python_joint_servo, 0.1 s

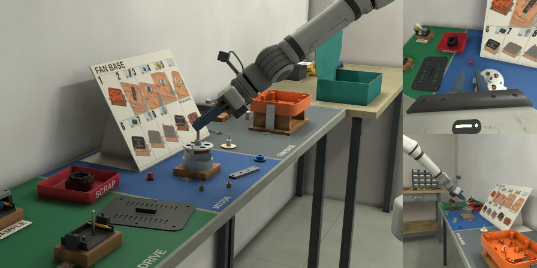R joints -48 23 105 -57 4 -114, 524 488 140, 56 51 -65, 62 -78 -8, 26. Torso joints 362. Camera -414 1533 498, 64 -72 -26, -74 -67 2
arm.servo_j([-0.832, 0.402, 1.838, -0.993, 0.077, -1.987])
arm.gripper.move(0.026)
torso.move(0.362)

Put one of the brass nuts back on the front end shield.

arm.servo_j([-0.899, 0.428, 1.765, -0.785, 0.255, -2.021])
